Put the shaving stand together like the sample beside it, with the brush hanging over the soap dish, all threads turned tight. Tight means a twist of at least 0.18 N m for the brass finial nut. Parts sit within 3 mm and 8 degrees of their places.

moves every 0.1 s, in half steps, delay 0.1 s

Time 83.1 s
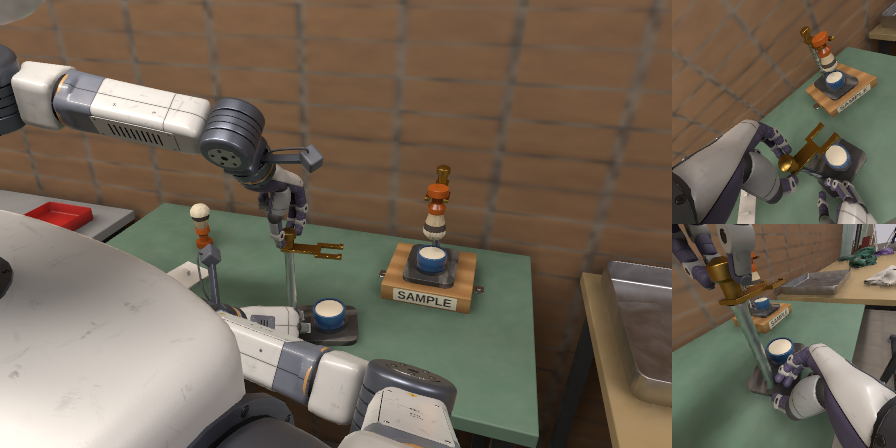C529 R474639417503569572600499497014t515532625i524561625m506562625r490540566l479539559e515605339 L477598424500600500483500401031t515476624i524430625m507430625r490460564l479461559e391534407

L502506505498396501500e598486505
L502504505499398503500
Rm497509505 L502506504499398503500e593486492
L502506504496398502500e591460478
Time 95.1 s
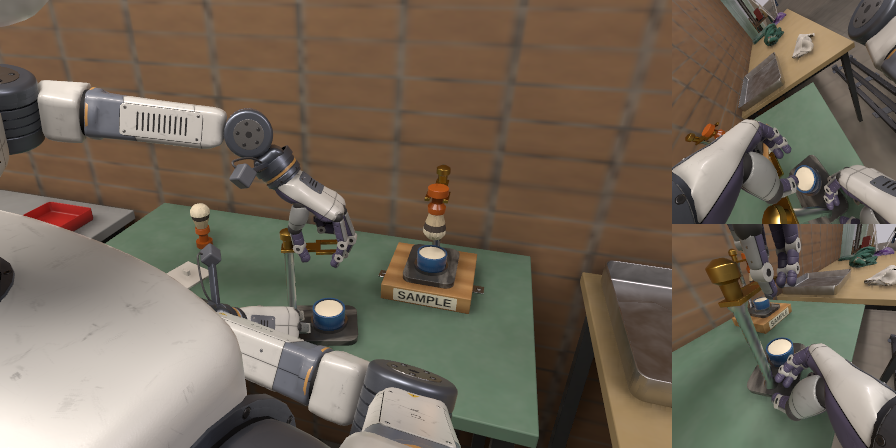C529 R474639417503569572600499497014t515532625i524561625m506562625r490540566l479539559e515605339 L491604417500600501401500512033t515477624i523429626m506429626r490460566l478461560e388542408

L500460500498498501500
Rm497510505 L500452504498492501500
L498462510500474500500e488458488
L492480512500454500500
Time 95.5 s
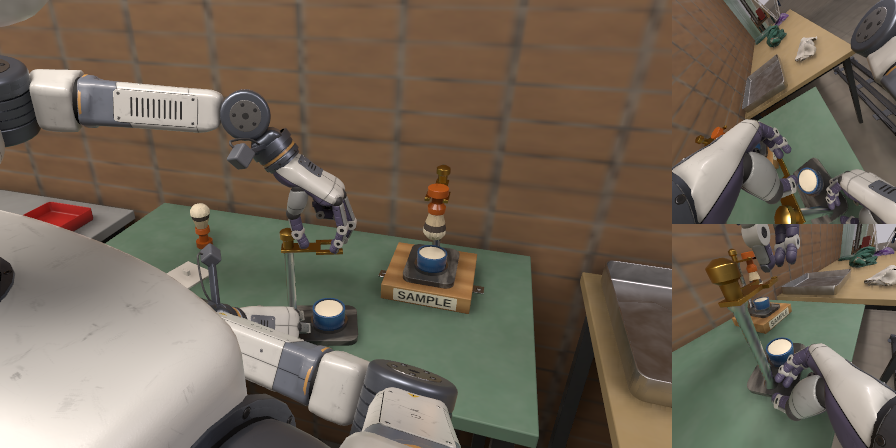C529 R474639417503569572600499497014t515532625i524561625m506562625r490540566l479539559e515605339 L491594416500600500400500507033t515477624i523429626m506429626r490460566l478461560e387536406

L489492514500440500500
L489500514498434501500
L489504514497432499500
L489504514500430500500e513456485
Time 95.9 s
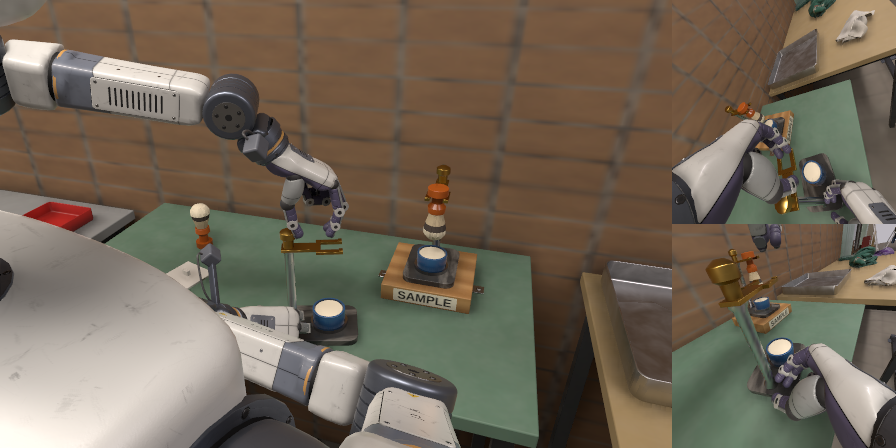C529 R474639417503569572600499497014t515532625i524561625m506562625r490540566l479539559e515605340 L488592418500600500407500462033t515477624i523429626m506429626r490460566l478461560e385526403

L489504514500428500500e521460489
L489504516500430500500e530470493
L488504516498428501500e538478497
L489504516498430501500e544478496
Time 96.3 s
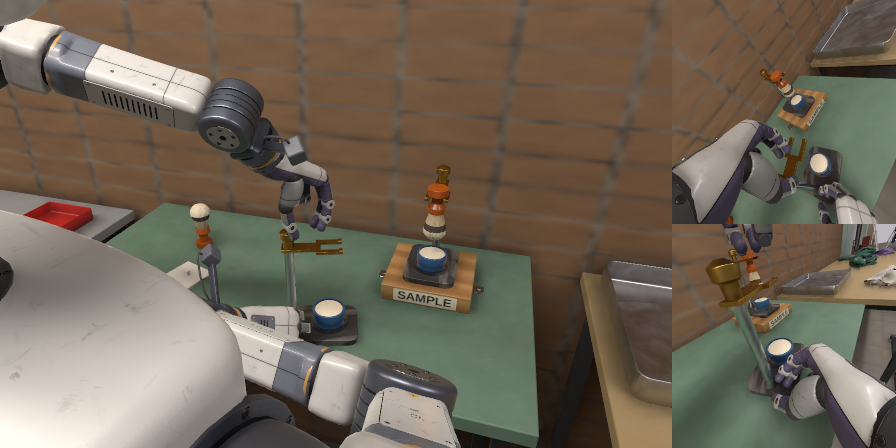C529 R474639417503569572600499497014t515532625i524561625m506562625r490540566l479539559e515605339 L485592419500600501439500421033t515477624i523429626m506429626r490460566l478461560e391519401

L489504514500430500500e550478495
L489504514500428500500e552480495
L489504516500428500500e555484496
L488504516498430501500e555490496
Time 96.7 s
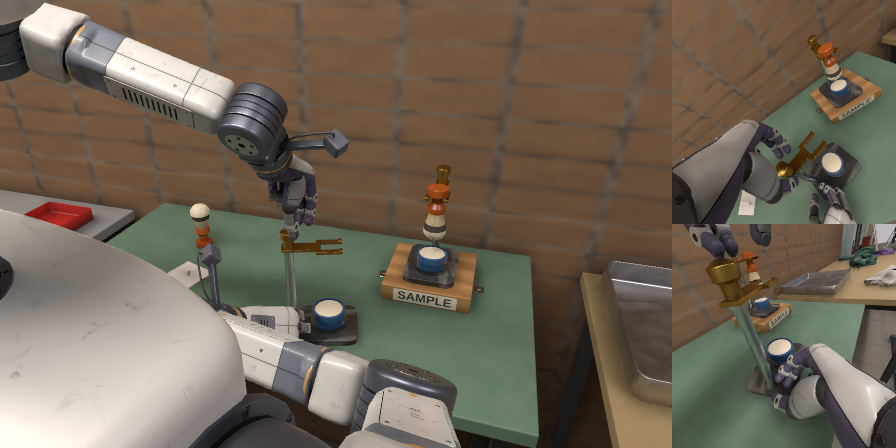C529 R474639417503569572600499497014t515532625i524561625m506562625r490540566l479539559e515605340 L482592421500600501489501401033t515477624i523429626m506429626r490460566l478461560e402515400

L487506515498430501500e553494496
L489506514498432501500e551500497
L489506514498434501500e547502497
Rm498510506 L490510513500442500500e540506498
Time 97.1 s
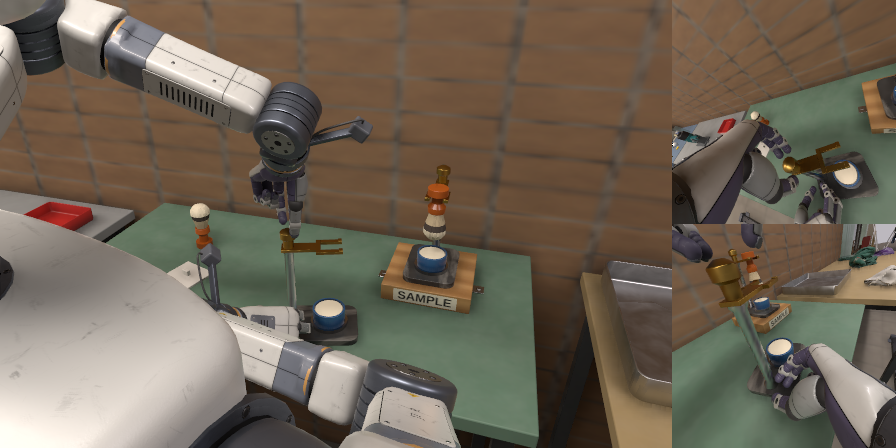C529 R474639417503569572600499497014t515532625i524561625m506562625r490540566l479539559e515605339 L479592423500600500540500409033t515477624i523429626m506429626r490460566l478461560e413515399

L494520511501460502500
L496530511498476501500
Rm498510505 L500530509498490501500
L501524508
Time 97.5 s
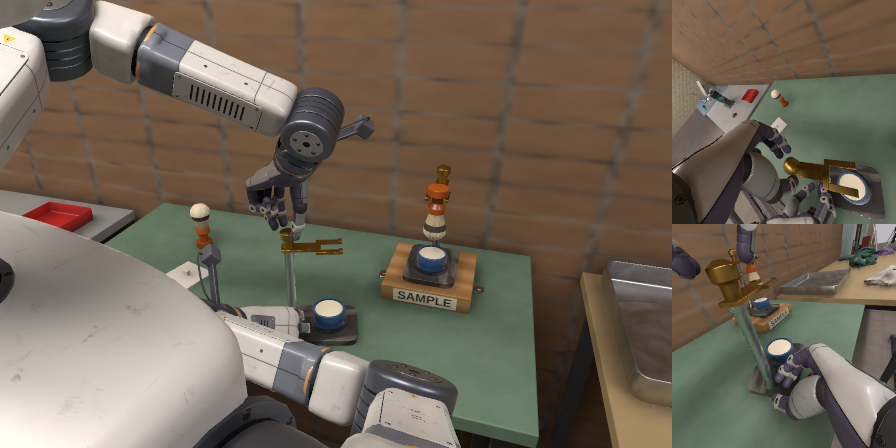C529 R474639417503569572600499497014t515532625i524561625m506561626r490540566l479539559e515605340 L477596424500600500564500423033t515477624i523429626m506429626r490460566l478461560e417517400

L502516505
hold
L501504506
hold
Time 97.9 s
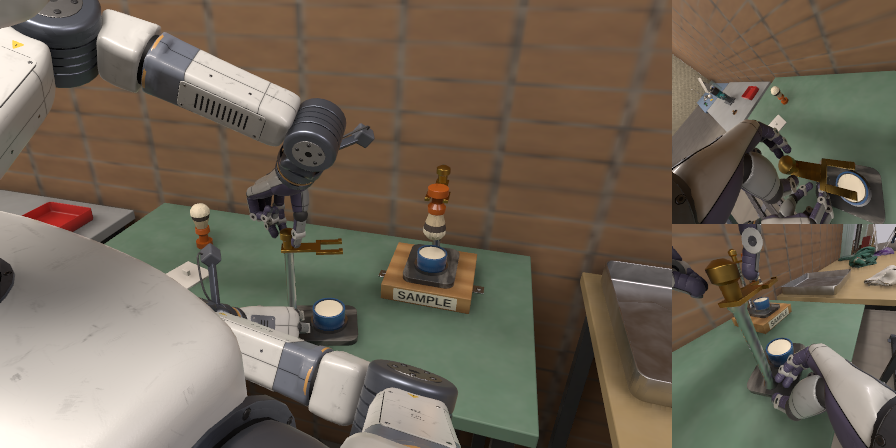C529 R474639417503569572600499497014t515532625i524561625m506561626r490540566l479539559e515605340 L477598424500600500564500423033t515477624i523429626m506429626r490460566l478461560e418518400

Lt500496501i500506500m500506500
Rm498510504 L502504505t500496501
Lt500495500i500506500m500506500
L504504505500502500500t500493500i500506500m500506500
Rm497510505 Lt500498500i500506500m500506500
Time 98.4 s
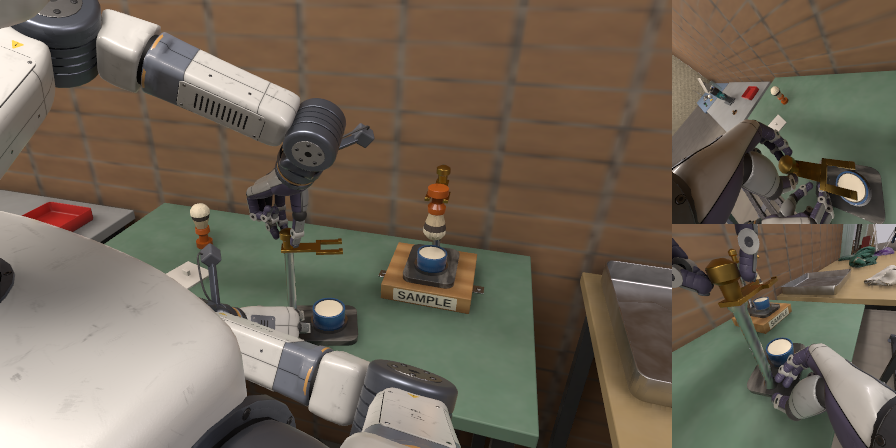C529 R474639417503569572600499497014t515532625i524561625m506561625r490540566l479539559e515605340 L477598424500600500563500423023t515474625i523435626m506436626r490460566l478461560e418518400

L502504505498504501500t500498499i500503499m500501499
L502506505498510501500t502485495i499508497m500507496r500500499l500499499
L502506505499536498500t503471490i498514495m500512494r500500497l501500497
L502504505499568498500t504464485i497518493m499517492l501499497e444490503
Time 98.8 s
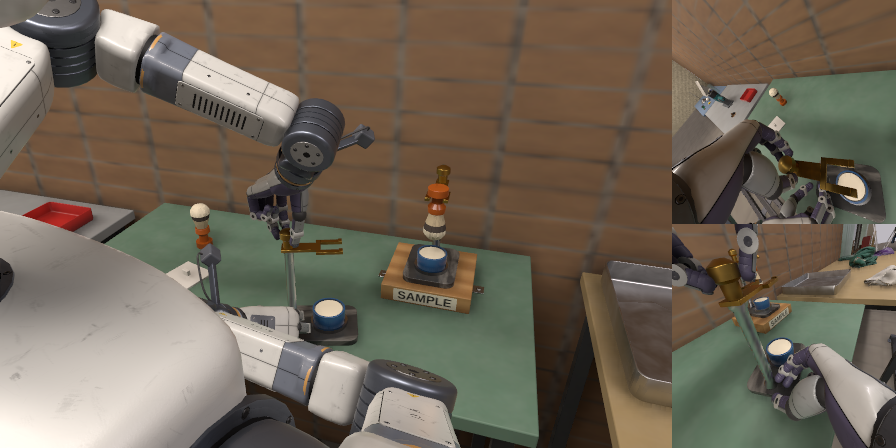C529 R474639417503569572600499497014t515532625i524561625m506562625r490540566l479539559e515605340 L477598424499600500557500418020t515472624i524437626m506437625r490460566l478461559e415518400

L501504506500586500500i497518493r500500497
L502504505500586500500i497519493r500500497l501499498
L502504505498568501500l500500498e426524511
L501504506498550501500r500500497l500500498
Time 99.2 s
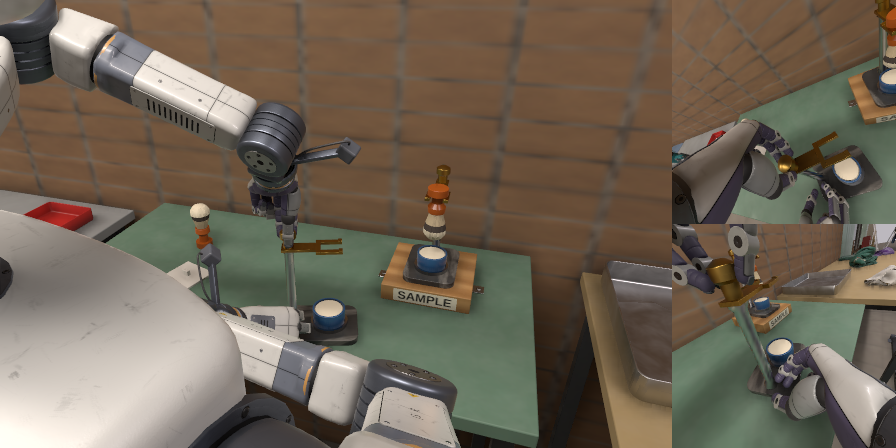C529 R474639417503569572600499497014t515532625i524561625m506562625r490540566l479539559e515605339 L477598424500600500500500400017t515470624i525438626m504438625r490460562l479460556e399519402

L502504505500540500500
L502504505500538500500r500499497l500499498
L502504505497538499500
L502504505497538499500
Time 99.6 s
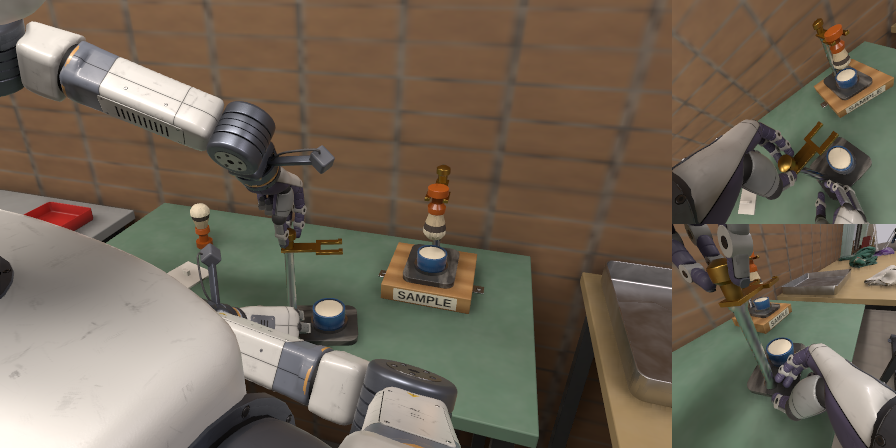C529 R474639417503569572600499497014t515532625i524561625m506562625r490540566l479539559e515605339 L477598424499600501469500405017t515470624i526438626m504439625r490459559l479459553e390523402

L502504505500538500500i495519492r500499498l500499498
L502504505500538500500
L502504505498538501500
L502504505498538501500t503466485i496520492r499499499
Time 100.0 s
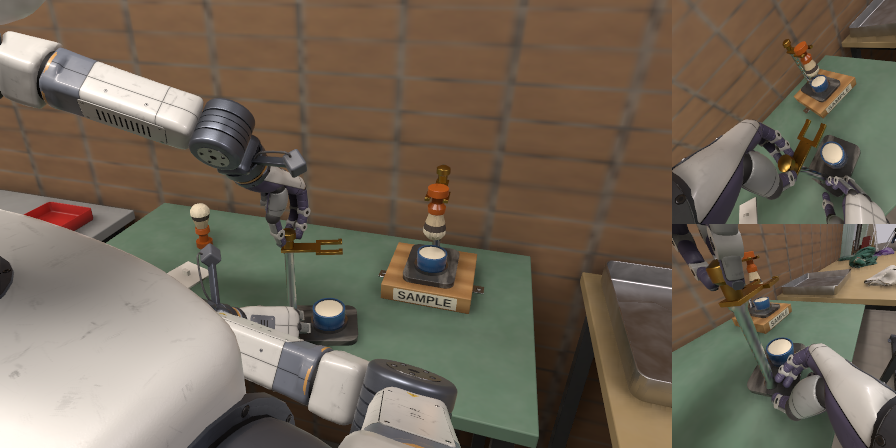C529 R474639417503569572600499497014t515532625i524561625m506562625r490540566l479539559e515605339 L477598424500600501443500418017t516470624i524437626m504439625r490458557l478458551e383526402

L502504505499538498500e476506495
Rm498509505 L502504505499538498500
L502504505498538501500
L502504505498538501500
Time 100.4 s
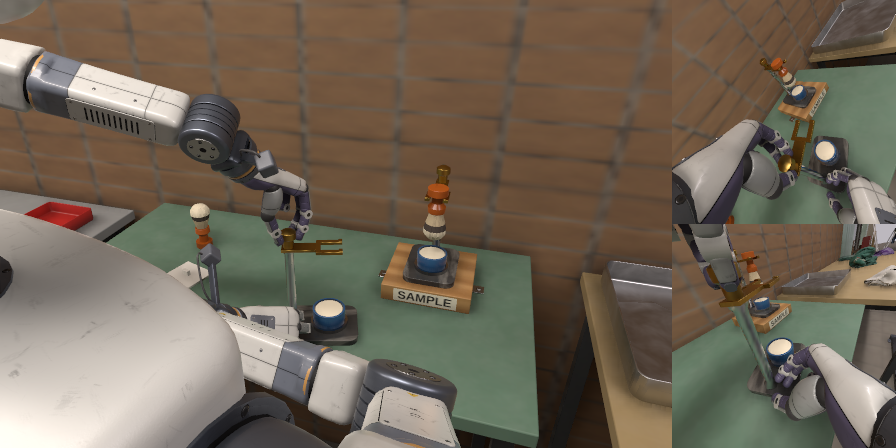C529 R474639417503569572600499497014t515532625i524561625m506562625r490540566l479539559e515605339 L477598424500600500422500438017t516470624i524437626m504439625r490458556l478458551e378528401

L502502504500528500500
L502502504500518500500
L503504503500514500500t499466485i497522491
L503502503498514501500
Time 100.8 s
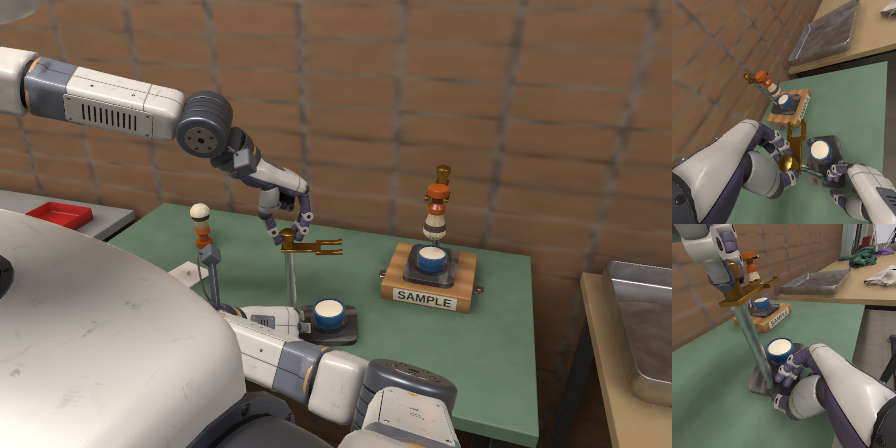C529 R474639417503569572600499497014t515532625i524561625m506562625r490540566l479539559e515605339 L477598424500600501412500453017t518470624i524436626m504440624r490458556l478458551e376530401

L503502503498514501500
L503504503500514500500
Rm498509506 L503502503500514500500
L503502503498514501500t497466485m502513494
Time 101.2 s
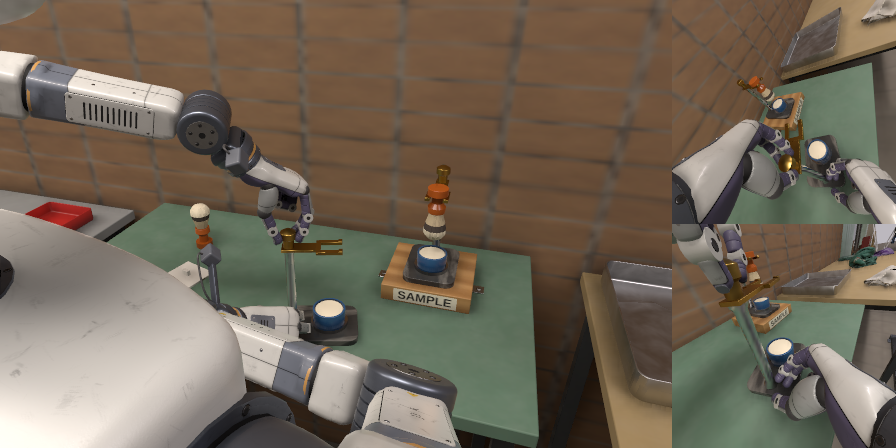C529 R474639417503569572600499497014t515532625i524561625m506562625r490540566l479539559e515605339 L477598424500600501407501462016t518470624i525437626m504440624r490458556l478458551e376531402

L503504503498514501500
L503504503500514500500
L501504502500514500500
L503504501498516501500e501506502
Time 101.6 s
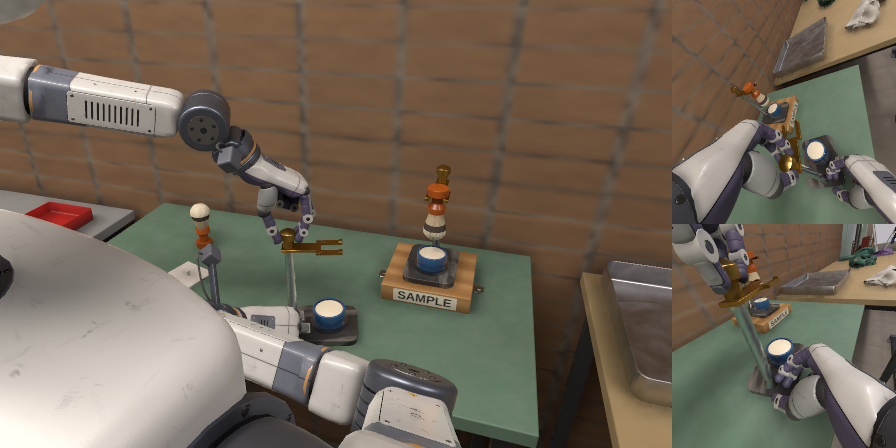C529 R474639417503569572600499497014t515532625i524561625m506561626r490540566l479539559e515605339 L477598425501600501404501471017t518470624i526437625m506440625r490458556l478458551e375534402

R502504504500500500500 L502504505500498500500
Rm497510505
Rm498509503 Lt496466485
Rm498508502
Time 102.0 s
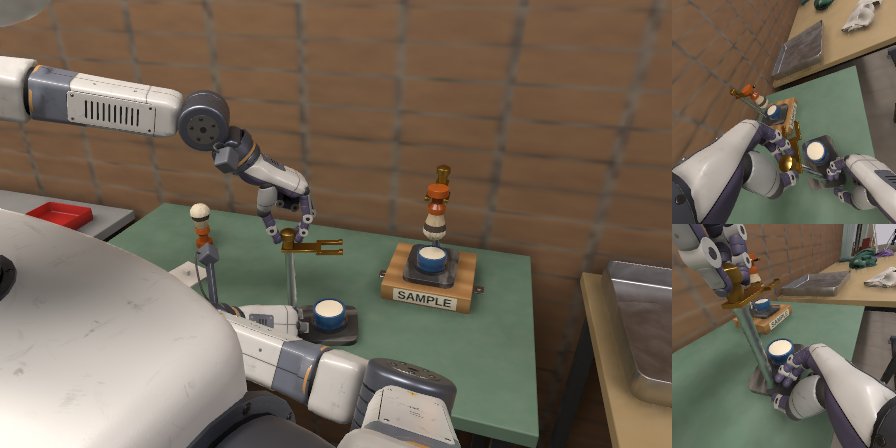C529 R474638417504569572600498497015t515532625i524561625m505563628r490540566l479539559e515605340 L478598425501600501404501472017t518471624i526438625m506439625r490458556l478458551e375533402

Rm500507501
hold
R503516501m501506501
R500520500m500505501e493514490
R500524500m500505501e492520486 L502504504498508501500t495466485m500513494
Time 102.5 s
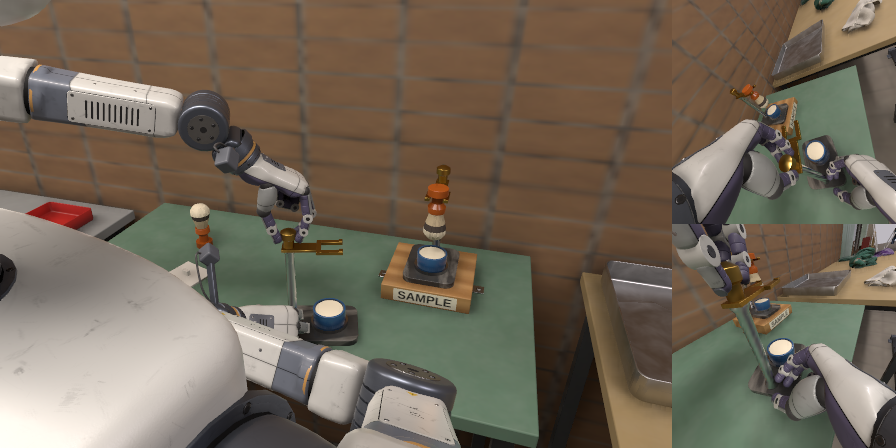C529 R474639417504569573600498497015t515532625i524561625m506564626r490540566l479539559e514606339 L478598425501600501404501472017t518471624i526438625m506439625r490458556l478458551e375533402

R503526501m500504501e492520486 L502504504498516501500
Rm499503502 L502504504500518500500
Rm499502502 L502504504500518500500
L502502504500512500500
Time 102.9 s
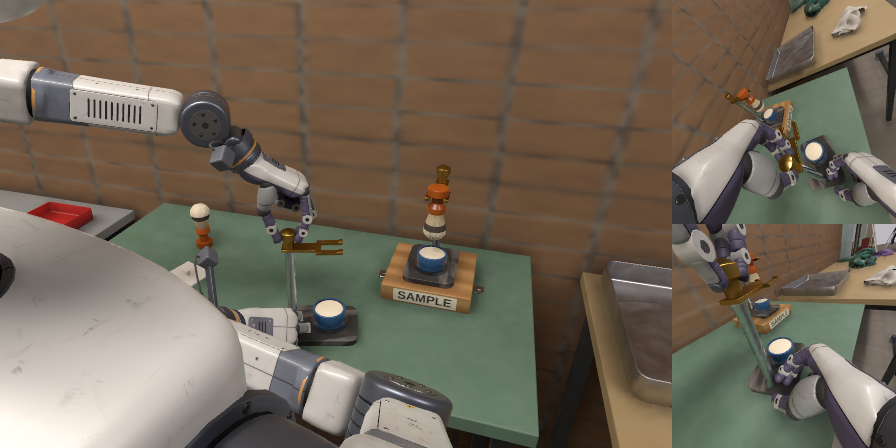C529 R473640417504568573600498497015t515532625i524561625m507564625r490540566l479539559e514608338 L478598425501600501402501482017t518470624i526437625m506439625r490458556l478458551e375535403

Rm498501503
hold
Rm498501503 Lt494466485
R501524502 Lt495474490i496516494m500510496
Rm497500502 Lt498491498i498506499m500503499
Lt500501500i500499500m500499500
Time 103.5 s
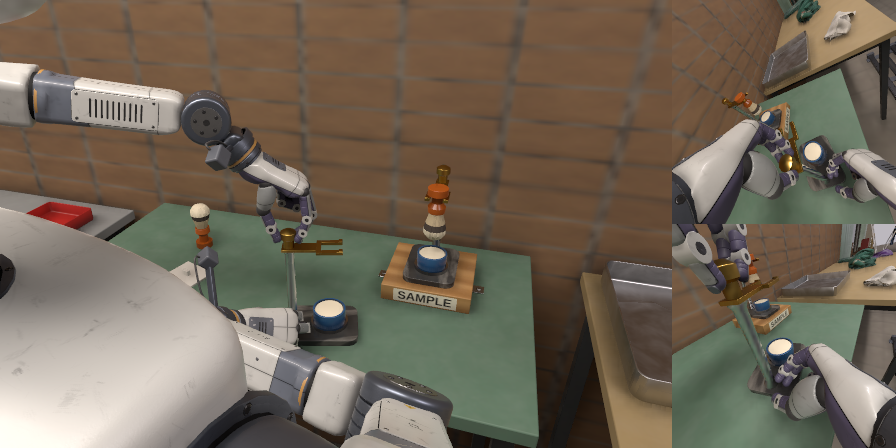C529 R474639417504568573600497497015t515532625i524561625m507563625r490540566l479539559e514608338 L478598425501600501401501485018t518471625i526437626m506439625r490458556l478458551e375535403

L502500504t500503500i500497500m500497500
L500498504t500504499i500495499m500495499
Rm498500502 L500482504t498509499i500489499m500488499r500500503l500502504
L500466504t498507500i499492500m500489500r500501504l500501503
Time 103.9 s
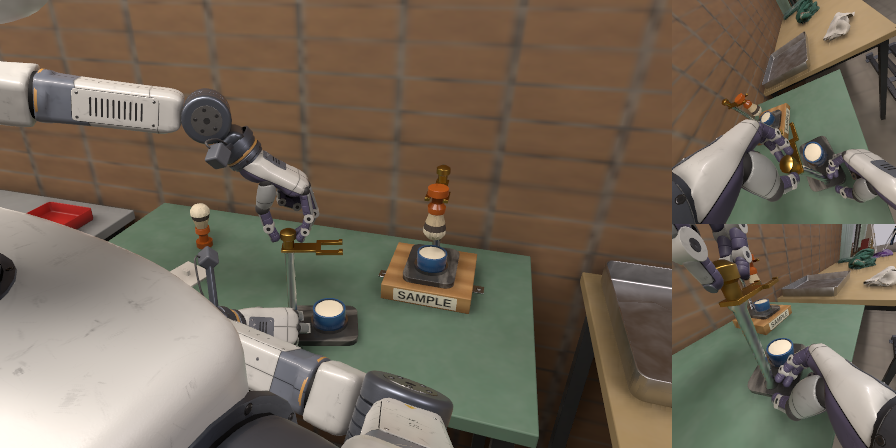C529 R474639417504568573600497497014t515532625i524561625m506563625r490540566l479539559e514608338 L478596425501600501401501485030t518477624i526431625m506433625r490458557l478459552e375535402

L500466504t498504500m500494500r500502507l501502506
Rm498499502 L500474504i499500500r500500504l501500503
L500488504t499499500m500501500r500499503l500500503
L501498506498500501500r500500502l500500502
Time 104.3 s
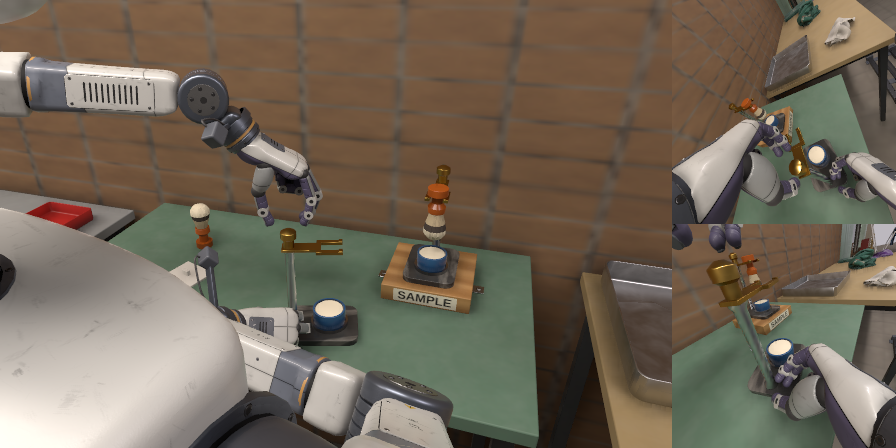C529 R474639417504568573600497496014t515532625i524561625m506562626r490540566l479539559e514608338 L478590425501600501401501485039t516481624i524427625m506427625r490458563l478460557e374533402

Li499500500r500500502
L502504504
Lr500501501l501500501
R498524501t500494500i500506500m497505501 L497502508500498500500t500506500i500493500m500493500r500501501
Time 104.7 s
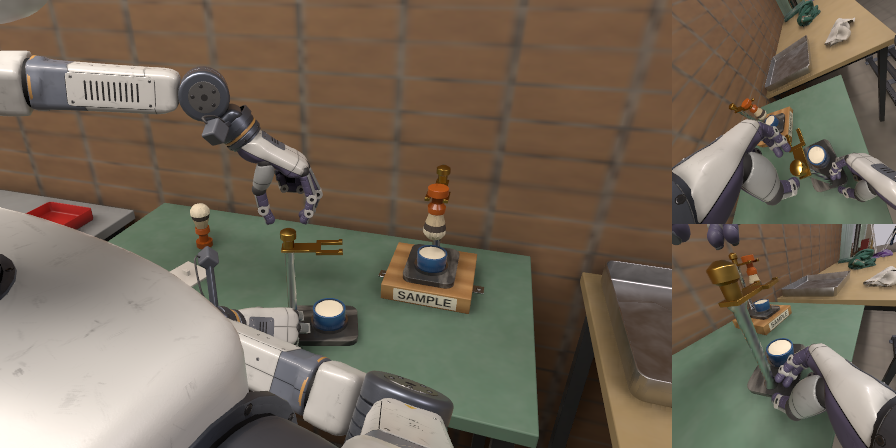C529 R474639417505568573600497496014t515532625i524561625m506562626r490540566l479539559e514608338 L478590424501600500401501485038t515480624i524427625m506427625r490459565l478461559e375533402

R498514501496500502500t500487500i500514500m496515501 L484500522497484497500t500515500i500485500m500484500
R500500500500500500500m496517501e497510493 L469498538491466495500
R502486495m496517501e500514489 L451498552488450492500r500500501
R503468488m497514501e507506495 L437500560485438491500
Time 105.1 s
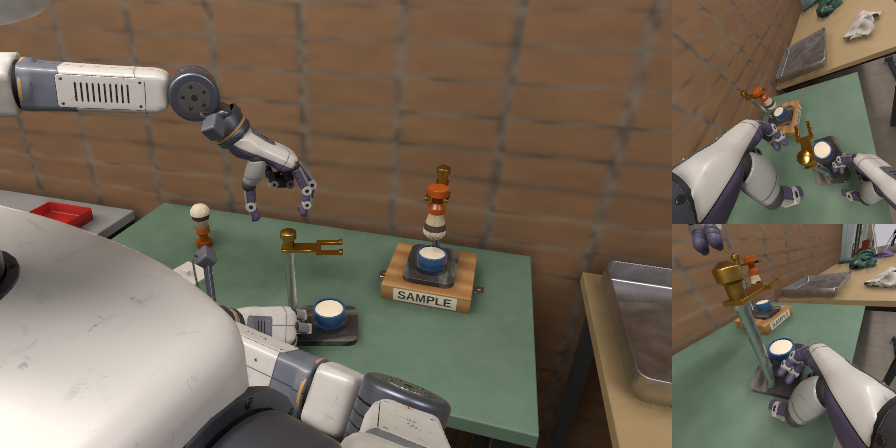C529 R473638417505568573600497497040t515520625i524574625m503577626r490540566l479539559e513609337 L471590432505600495407503463067t515494624i524412625m506412625r490459566l479461559e369534399

R499446477504496498500m502503500e514494503 L423508564484430488500e443506470
R489432470508490492500m504495499e521484508 L412516564486428484500e438516468
R477420467514478481500e524486505 L404524564488428483500e431540467
R465414465522464471500m502495499e522498495 L398530562489430481500
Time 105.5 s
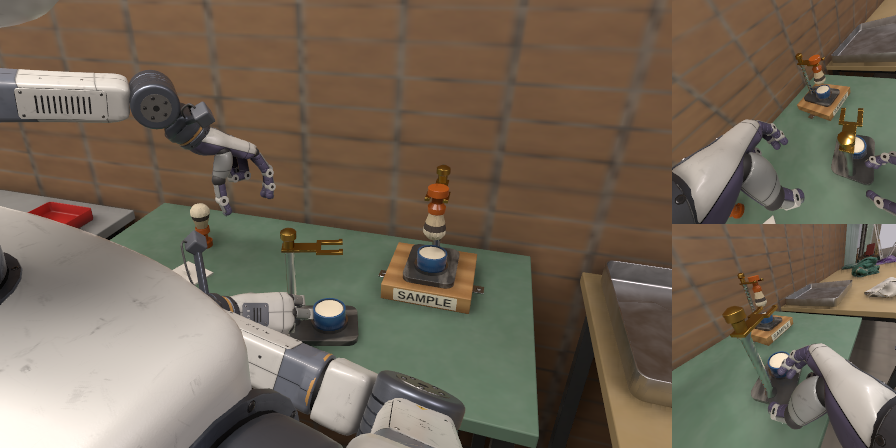C529 R471623411502563577599490505042t515519625i524575625m506577625r490540566l479539559e517607337 L453592446520598491440505420069t515495624i524412625m506411625r490459566l479460559e355538393

R461412467527456462500e524510485 L397534558490432478500
R463412466528454455500e527514482 L400532557494434476500
R478408464528458455500e537512480 L402532556496436476500
R493402464525462456500e549508477 L401536559497436473500
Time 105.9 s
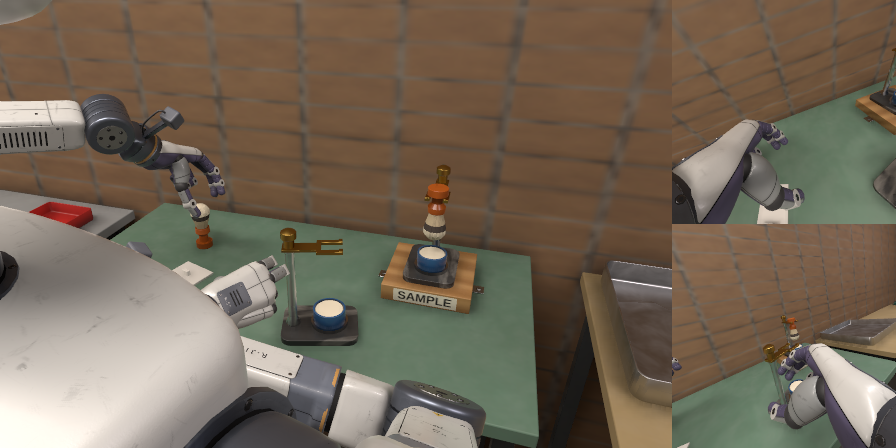C529 R464603403492548588585457531041t515519625i524575625m506575625r490540566l479539559e524609334 L431599459540592501487506401069t515495624i524412625m506411625r490459566l479460559e343548384

R509398470523466457500e558498479 L410542559501438471500
R519394479525468456500 L424550562504440470500
R521398504526468454500 L445560563508442468500
R519404529525470452500e591406513 L465570565510446467500e519534522
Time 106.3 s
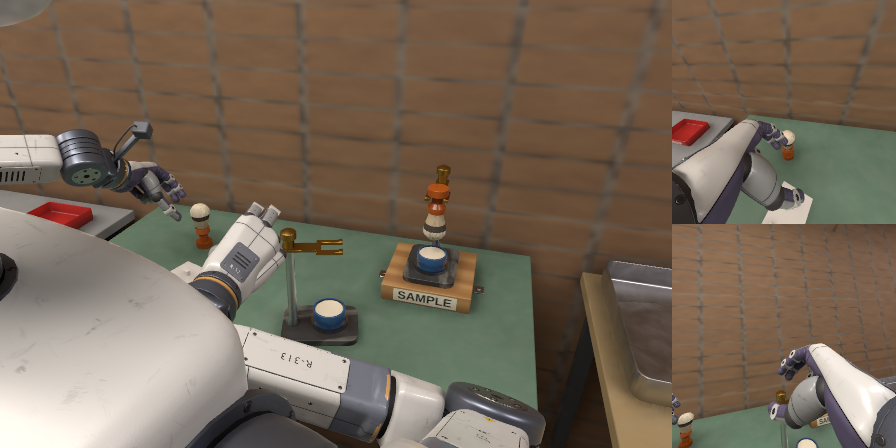C529 R466580400484536592556427539041t515519625i524575625m506575625r490540566l479539559e540602332 L415610473555580525534506406069t515495624i524412625m506411625r490459566l479460559e340553381

R518408547526470449500e588390507 L477578567511448465500
R516412552526472449500e581386500 L478584569514450463500
R515428544521478458500 L488566553513464470500
R511452530514484472500 L496542535509476481500
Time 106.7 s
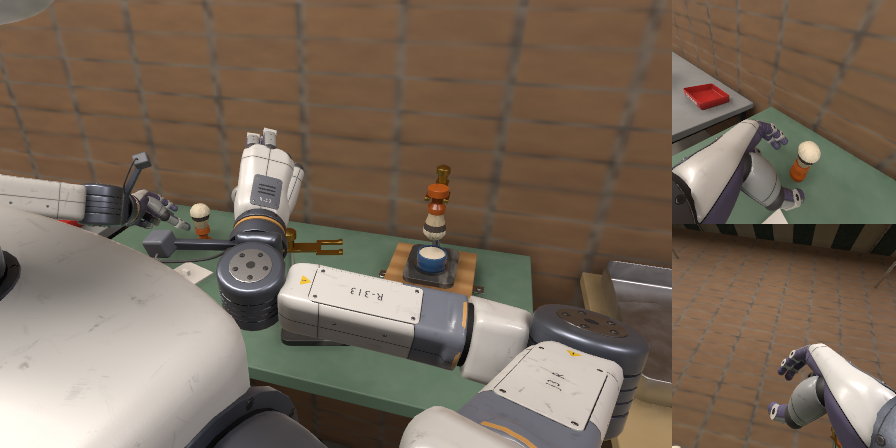C529 R469560410477527593518407531041t515519625i524575625m506575625r490540566l479539559e556579333 L410625488560563550563501423069t515495624i524412625m506411625r490459566l479460559e348561389

R505474515507490486500 L498520516506486489500
L500506504
R500500500502500499500
hold
